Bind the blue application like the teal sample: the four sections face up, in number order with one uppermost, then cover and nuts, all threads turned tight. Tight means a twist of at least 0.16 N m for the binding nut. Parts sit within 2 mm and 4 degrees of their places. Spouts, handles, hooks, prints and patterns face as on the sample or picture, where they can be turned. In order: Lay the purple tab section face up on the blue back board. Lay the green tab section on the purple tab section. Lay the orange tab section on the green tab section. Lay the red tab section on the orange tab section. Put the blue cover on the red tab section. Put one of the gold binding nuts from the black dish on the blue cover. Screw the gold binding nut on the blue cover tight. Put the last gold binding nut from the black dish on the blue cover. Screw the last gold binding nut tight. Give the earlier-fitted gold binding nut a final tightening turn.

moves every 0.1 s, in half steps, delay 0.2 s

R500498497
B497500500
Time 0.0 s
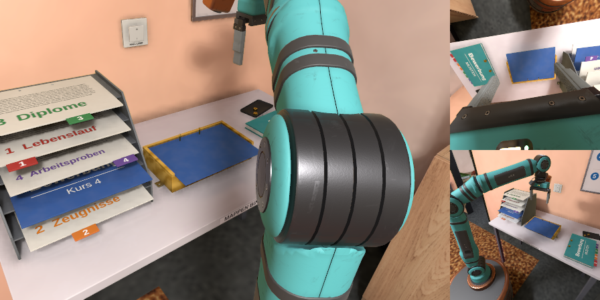C534 R525564444500600500429500430110

B488501500
R501496496 B475502500
B461504500
B450504501
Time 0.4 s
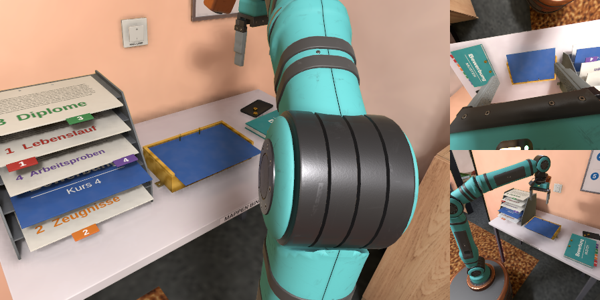C534 R526564442500600500429500430110

B442505501
B436505501
B432506500
B430506500
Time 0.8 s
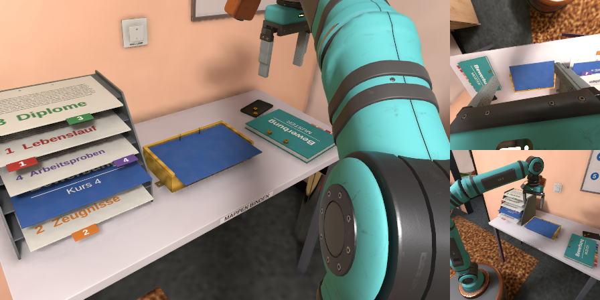C534 R539564426500600500429500430110

B432506500
B436505501
B443505501
B452504500
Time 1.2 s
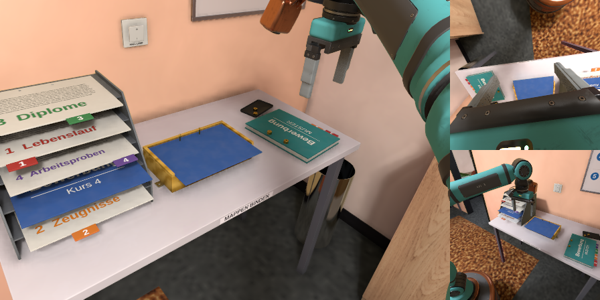C534 R559564402500600500429500430110

B463503500
B476502500
B489501500
hold
